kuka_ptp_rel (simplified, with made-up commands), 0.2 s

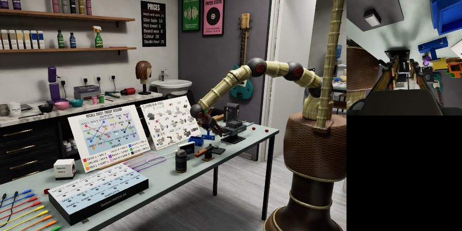R joints -49 62 11 58 -26 93 -26, 514 370 82, -8 -76 -64, 99 -11 0, 31. Torso joints 238. Base. Camera -264 1743 629, 62 -74 -27, -77 -64 -1

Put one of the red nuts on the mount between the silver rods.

PTP_REL {A1 -0.49, A2 0.88, A3 -1.13, A4 -1.82, A5 0.26, A6 2.04, A7 -0.57}
